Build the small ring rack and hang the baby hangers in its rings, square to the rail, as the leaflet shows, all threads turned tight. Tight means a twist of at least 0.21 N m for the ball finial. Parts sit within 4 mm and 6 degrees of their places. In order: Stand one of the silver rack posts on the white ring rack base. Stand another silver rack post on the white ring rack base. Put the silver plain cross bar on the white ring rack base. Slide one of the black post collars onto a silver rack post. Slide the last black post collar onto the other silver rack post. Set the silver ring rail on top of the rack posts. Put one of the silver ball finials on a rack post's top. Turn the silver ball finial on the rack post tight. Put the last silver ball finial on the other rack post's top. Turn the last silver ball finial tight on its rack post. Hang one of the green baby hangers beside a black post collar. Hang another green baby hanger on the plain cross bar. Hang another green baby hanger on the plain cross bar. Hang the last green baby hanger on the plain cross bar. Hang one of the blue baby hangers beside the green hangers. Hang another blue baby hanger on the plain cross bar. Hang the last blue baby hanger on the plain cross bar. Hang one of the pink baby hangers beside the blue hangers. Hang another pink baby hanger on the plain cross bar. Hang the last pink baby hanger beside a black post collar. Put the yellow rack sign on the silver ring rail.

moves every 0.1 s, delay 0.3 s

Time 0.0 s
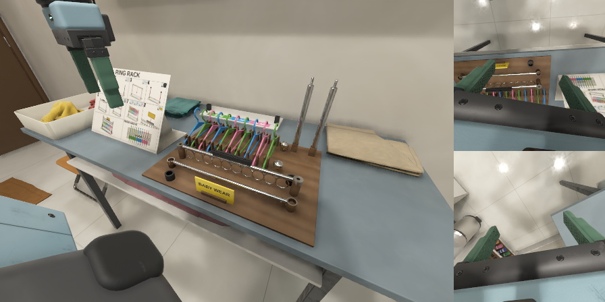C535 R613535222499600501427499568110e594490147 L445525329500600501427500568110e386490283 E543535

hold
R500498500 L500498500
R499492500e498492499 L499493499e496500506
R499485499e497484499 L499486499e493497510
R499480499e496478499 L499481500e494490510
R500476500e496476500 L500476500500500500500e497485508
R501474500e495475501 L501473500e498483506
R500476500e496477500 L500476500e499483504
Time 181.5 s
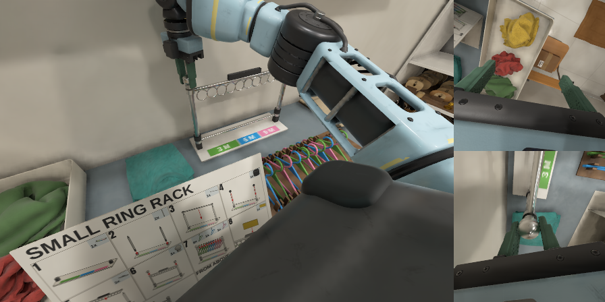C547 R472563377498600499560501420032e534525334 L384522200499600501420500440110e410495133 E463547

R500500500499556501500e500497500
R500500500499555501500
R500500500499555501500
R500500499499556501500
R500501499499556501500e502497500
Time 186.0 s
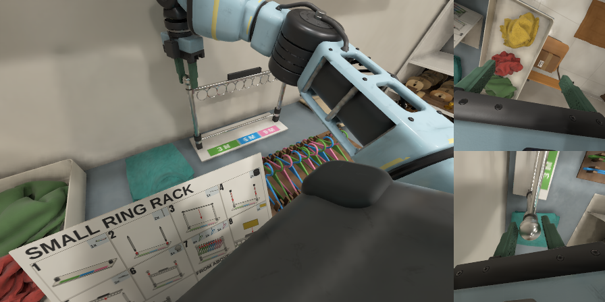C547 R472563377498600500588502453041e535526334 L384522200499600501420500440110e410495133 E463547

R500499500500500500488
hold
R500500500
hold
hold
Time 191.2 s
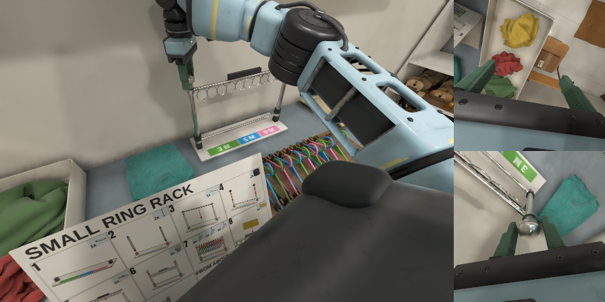C547 R472563377499600500506500400041e534525334 L384522200499600501420500440110e410495133 E463547

R500501500500445499500
R500500500500449499500
R500499500500468500500e501497499
R500500500500488500500
hold
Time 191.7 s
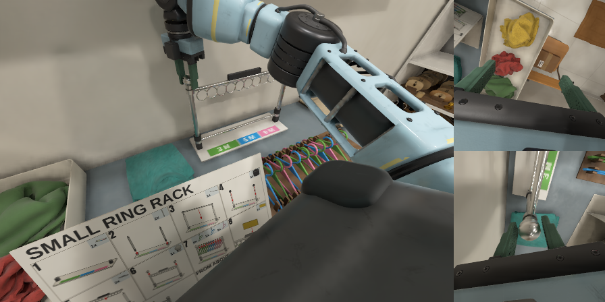C547 R472563377499600499588501453041e534526334 L384522200499600501420500440110e410495132 E463547

R500500500500500500488
hold
R500500500
hold
hold
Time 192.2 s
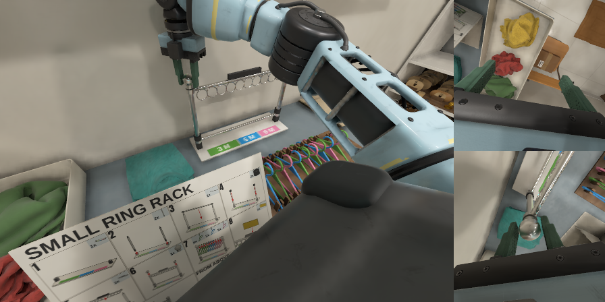C547 R472563377498600499593501462032e534525334 L384521200499600501420500440110e410495133 E463547

hold
R500500500500523500500
R500500500500546500500
R500500500500555500500
R500500500500555501500e501499501
R500500500500556501500
R500500500500556500500
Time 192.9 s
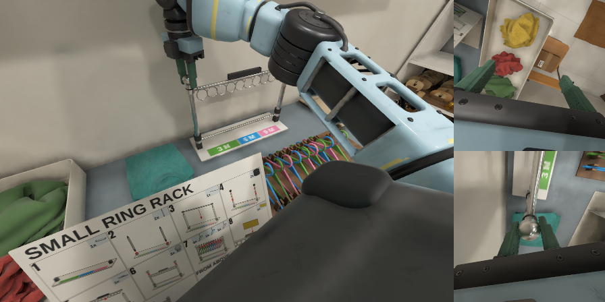C547 R472563377499600499560500420032e534525334 L384521200499600501420500440110e410495133 E463547

R500500500500555500500e500498499
R500500500500555500500
R500500500500556500500
R500500500500556500500e500498499
R500500500500555501500
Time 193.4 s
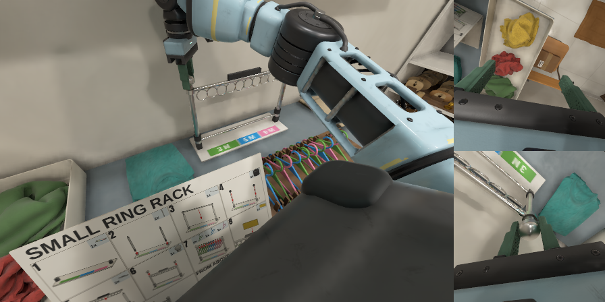C547 R472563377499600500462499407032e534525334 L384522200499600501420500440110e410495133 E463547

R500500500500555501500
R500500500499555500500e499497498
R499500500499556501500
R499500500500556501500
R500500500500555500500
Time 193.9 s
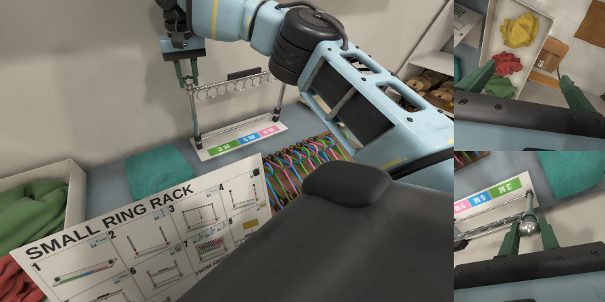C547 R472563377499600499401499485032e534524333 L384522200499600501420500440110e410495133 E463547

R500500500500555501500
R500500500500556501500e502497501
R500500500500556500500
R499500500500556500500
R499500500500555500500
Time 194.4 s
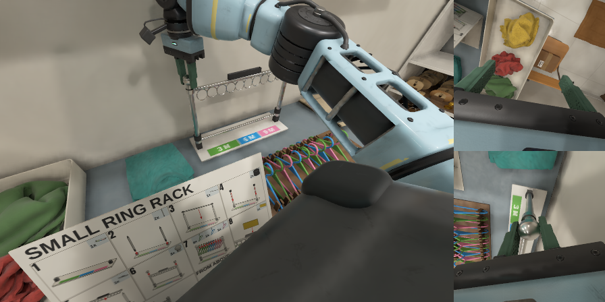C547 R472563377498600499445500584032e534524334 L384522200499600501420500440110e410495133 E463547

R500500500500551500509e502497499
R500500500500532500500
R500500500500512500500
hold
R500500500500496500500
